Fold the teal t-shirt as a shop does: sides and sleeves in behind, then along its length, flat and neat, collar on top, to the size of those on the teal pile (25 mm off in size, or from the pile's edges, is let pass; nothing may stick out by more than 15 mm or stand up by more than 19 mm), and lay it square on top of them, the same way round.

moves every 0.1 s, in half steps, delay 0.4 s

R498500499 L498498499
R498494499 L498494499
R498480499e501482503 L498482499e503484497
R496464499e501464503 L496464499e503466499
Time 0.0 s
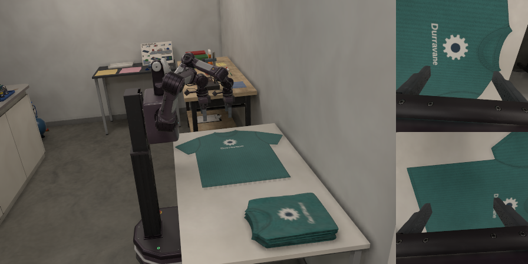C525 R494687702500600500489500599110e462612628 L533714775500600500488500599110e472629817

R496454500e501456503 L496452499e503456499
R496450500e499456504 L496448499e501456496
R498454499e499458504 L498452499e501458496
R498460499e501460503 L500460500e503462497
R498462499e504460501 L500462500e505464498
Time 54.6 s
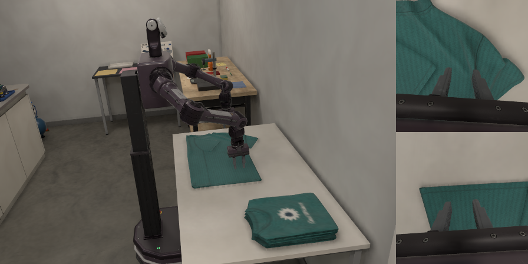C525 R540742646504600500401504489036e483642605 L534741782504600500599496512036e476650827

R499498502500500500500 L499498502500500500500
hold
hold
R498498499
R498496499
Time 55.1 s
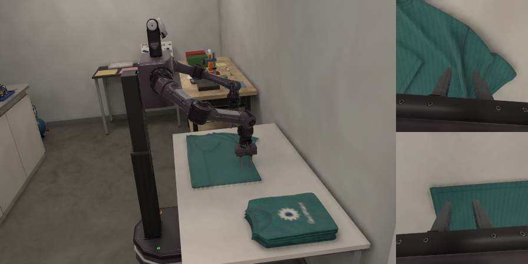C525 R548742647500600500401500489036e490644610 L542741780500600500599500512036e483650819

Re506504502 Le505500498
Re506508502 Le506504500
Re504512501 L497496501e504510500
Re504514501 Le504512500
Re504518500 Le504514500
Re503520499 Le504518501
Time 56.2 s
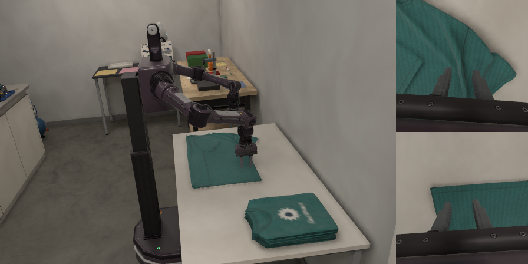C525 R548742647500600500401500489036e489647609 L542741780500600500599500512036e484654820

Re504528500 Le512502503
Re504528500 Le512498503
Re506524500 Le510498502
Re508510501 Le508498501
Re511498500 Le509496499
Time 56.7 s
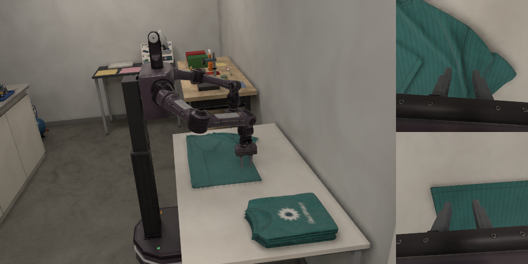C525 R548742647500600500401500489036e489654607 L542741780500600500599500512036e484659823

Re508498501 Le509500499
Re508504501 Le507504498
Re507504503 Le507502498
R497498501e506506502 Le505506498
R497498501e505508504 Le501508496
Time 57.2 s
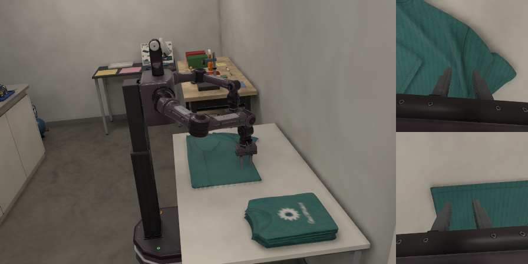C525 R548742647500600500401500489036e489658606 L542741780500600500599500512036e486658824

Re505506504 Le501506496
Re504506506 Le502506494
R497500501e504506506 L497500501e502506494
Re504504506 Le505504493
Re504502506 Le504504495
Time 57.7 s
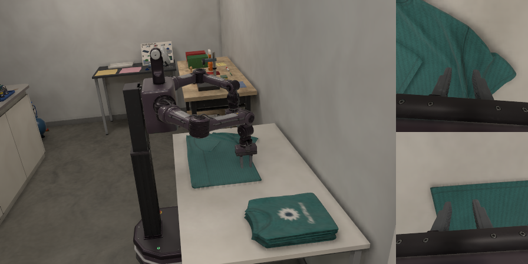C525 R548742647500600500401500489036e489659605 L542741780500600500599500512036e486659825

Re506502507 Le502504494
L497502501
hold
hold
hold
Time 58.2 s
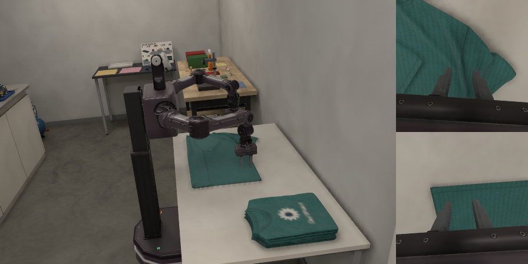C525 R548742647500600500401500489036e489660605 L542741780500600500599500512036e486660825

R504506501500500500503 L512506498500500500503e514494482
R512512503e516496515 L527510496e523486468
R516516504e520490519 L539512494e526486463
R520514504e520492519 L543516494e527488459
R520516504500498500503e522492521 L546516492e529490454
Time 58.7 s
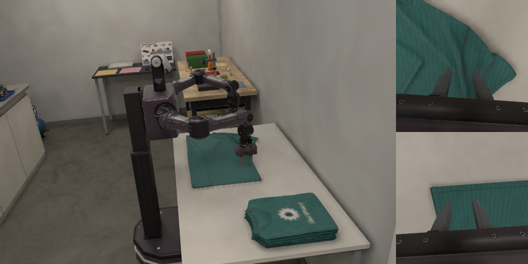C525 R548742647500600500401500489036e489660605 L543741780500600500599500512036e486660825

R520518504e523490524 L549516491e531494448
R522518504e523494524 L549516491e532506446
R522518504 L548518493e530516445
R519520506 L545522494498500499500e529520443
R517522505 L546522492e528528440
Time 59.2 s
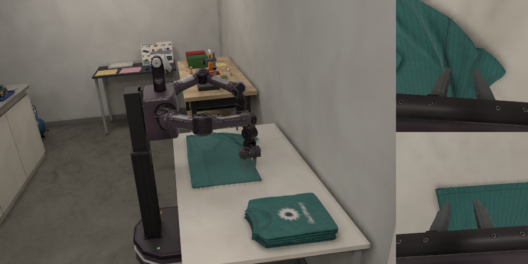C525 R553747648499600500401499488039e493659609 L555746778500600500599500512039e492656815

R514526503 L539526494e525534443
R512528503 L532530495e521532442
R506528502 L524532499
R506524502 L520530499
R503522503 L514526501
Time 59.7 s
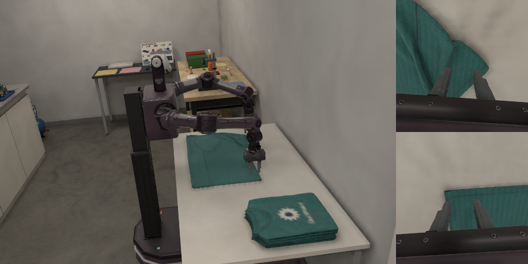C525 R559753648499600500401499488039e498659614 L568752776499600499599501512039e500660801

R501518503 L511520500
hold
R497500501 L496502500
hold
hold
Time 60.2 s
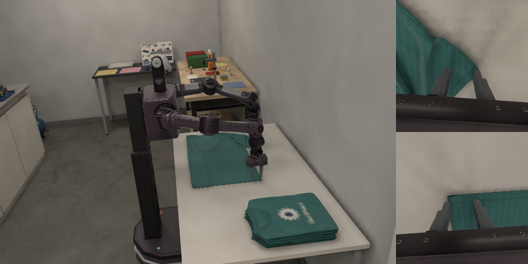C525 R562760649499600500401499488039e500662617 L575760775500600500599501511039e504668788

R497498501
L495498502
L492498503
R497498503
L492496503
hold
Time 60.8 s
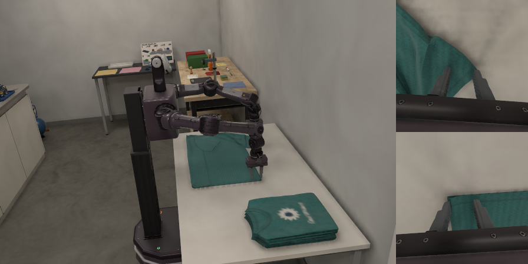C525 R562761649499600500401499488039e501663617 L576761775500600500599500512039e504669786

hold
hold
R497502501 L493504502
R497508501 L493508502
R497512501 L495508502
R497514501 L496506500
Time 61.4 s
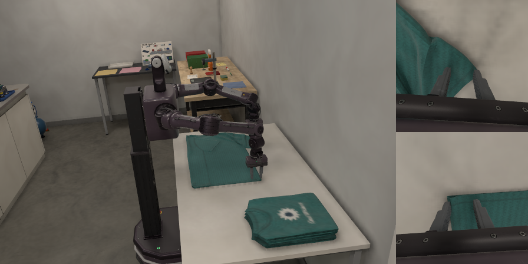C525 R562761649499600500401499488039e501663617 L576760775500600500599500512039e504669787

R497512501
R497508501501500498497
L495502502
hold
R497506501500500500496
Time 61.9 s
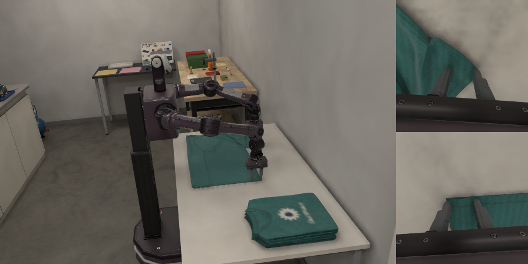C525 R562764649499600500401499488039e501664617 L576762775500600500599500511039e504670787

R497506501500500500510 L495502502
R497506501500500500503
hold
R496504500 L497500501
hold
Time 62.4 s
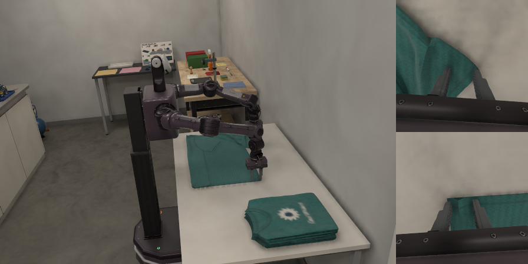C525 R562764649500600500401500488035e501665617 L575763775500600500599500512039e504671786

R497504501500500500495 L496502500500500500495
hold
L495502502
hold
L496502500
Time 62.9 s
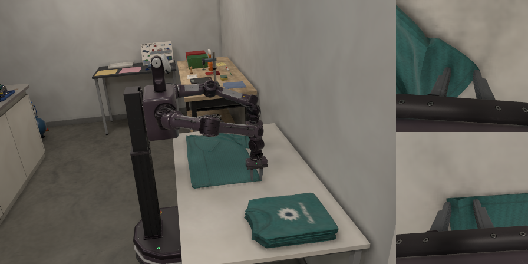C525 R562764649500600500401500488034e501665617 L576763775500600500599500512039e504671786

R497506501
R497506501500500500495 L493502502500502500496
R496504500 L495504502
L496504500500500500500
hold
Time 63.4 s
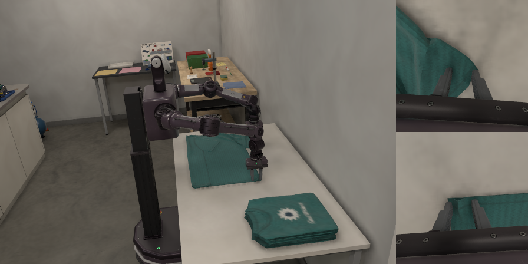C525 R562764649500600500401500488033e501665617 L576764775500600500599500512034e504671786

L495504502
R497506501
R497506501500500500496 L495502502500500500495
hold
R498504499 L496504500
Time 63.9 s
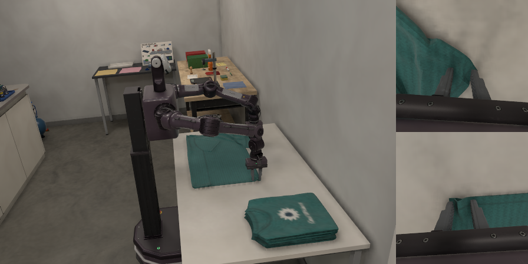C525 R562764649500600500401500488029e501665617 L576764775500600500599500511030e504671786

hold
hold
hold
R497506501500500500495 L495502502500500500496
hold
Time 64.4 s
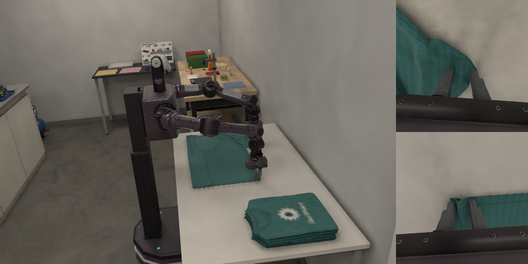C525 R562764649499600500401499488025e501665618 L576764775500600500599500511028e504671786

R497504501 L495504502
hold
hold
hold
R498504499501500498496 L495504502500500500495
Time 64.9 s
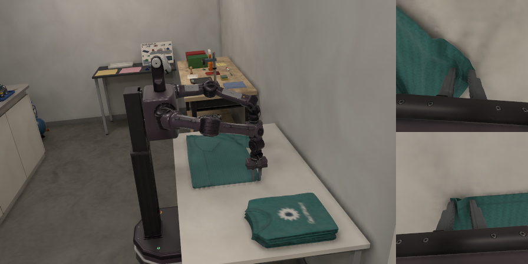C525 R562764649499600500401499488025e502665618 L576764775500600500599500511021e504671786

hold
L493502502
hold
L495504502
hold
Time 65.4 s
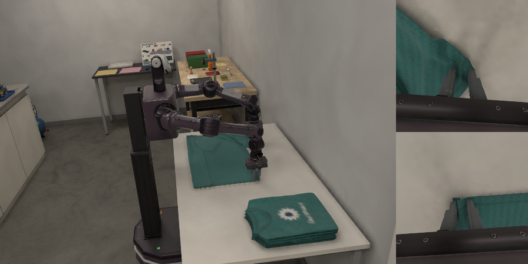C525 R562764649500600501401500488016e501665617 L576764775500600500599500511021e504671786

R497506501498500499495 L496504500499500502495
hold
R496504500 L495502502500500500500
L495504502
R498504499
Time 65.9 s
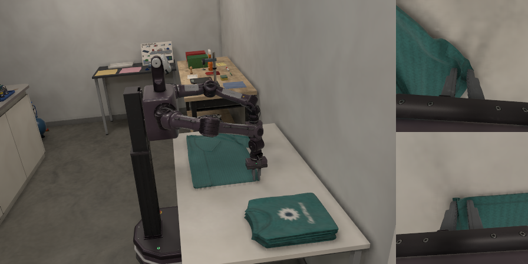C525 R562764649500600500401500488016e501665617 L575764775500600500599500511012e504671787

hold
R498506499500500500497 L496502500500500500497
hold
hold
R497504501 L495504502
